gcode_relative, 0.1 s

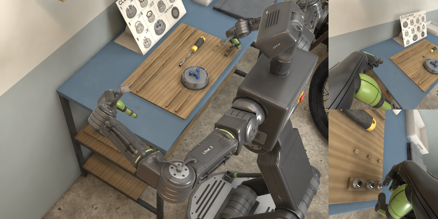R 368 -517 41, -22 -26 -94, 87 -49 -7, 7, tips 17 31 107, 18 62 108, 6 43 74, -10 40 66, -21 39 60. L 424 305 358, -21 -61 -77, -94 33 -1, 96, tips 15 12 123, 21 -106 124, 4 -106 125, -13 -107 122, -28 -104 102. Base. Camera -167 980 1434, 34 -53 -78, -84 -55 1

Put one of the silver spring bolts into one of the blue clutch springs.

T1 G91 G1 X1.7 Y-3.3 Z-1.5
